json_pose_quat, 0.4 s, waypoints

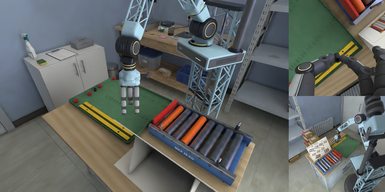R 670 273 183, 2 4 -100, 33 94 5, 10, tips 0 -17 175, 30 99 175, 0 16 177, -30 108 170. Base. Camera 860 931 715, -30 -74 -60, -93 38 0
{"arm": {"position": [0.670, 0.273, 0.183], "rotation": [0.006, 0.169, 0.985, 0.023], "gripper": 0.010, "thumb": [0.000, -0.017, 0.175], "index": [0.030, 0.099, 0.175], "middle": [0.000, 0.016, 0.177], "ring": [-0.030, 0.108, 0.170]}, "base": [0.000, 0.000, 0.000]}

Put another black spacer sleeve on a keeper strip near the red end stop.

{"arm": {"position": [0.587, 0.398, 0.183], "rotation": [0.003, 0.091, 0.995, 0.025], "gripper": 0.000, "thumb": [0.000, 0.009, 0.162], "index": [0.030, 0.098, 0.175], "middle": [0.000, -0.022, 0.155]}}
